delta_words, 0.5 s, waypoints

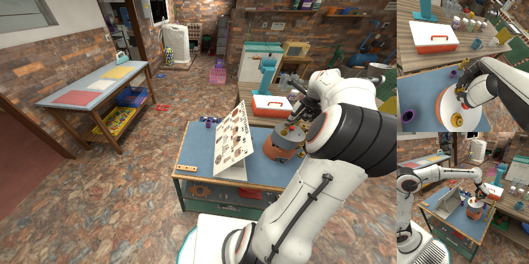R 527 493 581, -20 98 0, 83 17 53, 9, tips 22 49 176, 34 77 177, 9 82 177, -14 61 79, -31 59 72. Base. Camera 730, 0 71 71, 100 0 0

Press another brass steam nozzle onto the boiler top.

R right 2 down 2 away 2 tipnear 1 ccw 1 close 9t502519494i498491497m500491496r499500500l501500500 B500500500
